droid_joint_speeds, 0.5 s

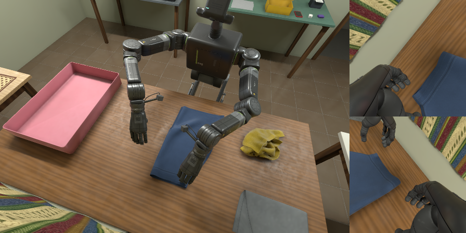R joints 110 27 -98 69 92 -55 13, 679 -109 142, 0 0 -100, 87 50 0, 58, tips 15 10 124, 21 83 126, 4 84 125, -13 84 122, -28 85 109. L joints 89 16 -56 51 52 -72 15, 739 143 108, -2 1 -100, -98 22 2, 58, tips 15 -10 124, 21 -83 125, 4 -83 125, -13 -84 122, -28 -86 110. Torso joints 186. Base. Camera 980 182 870, -52 -23 -82, -43 90 2

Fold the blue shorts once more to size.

[0.00, 0.00, 0.00, 0.00, 0.00, 0.00, 0.00, 0.39, 0.000, 0.000, 0.000, 0.000, 0.000, 0.000, 0.000, 0.000, 0.000, 0.000, 0.000, 0.000, 0.000, 0.000, 0.000, 0.02, -0.13, 0.01, -0.12, 0.03, 0.05, -0.12, 0.40, 0.000, 0.000, 0.000, 0.000, 0.000, 0.000, 0.000, 0.000, 0.000, 0.000, 0.000, 0.000, 0.000, 0.000, 0.000, 0.000, 0.016, -0.049, 0.143]
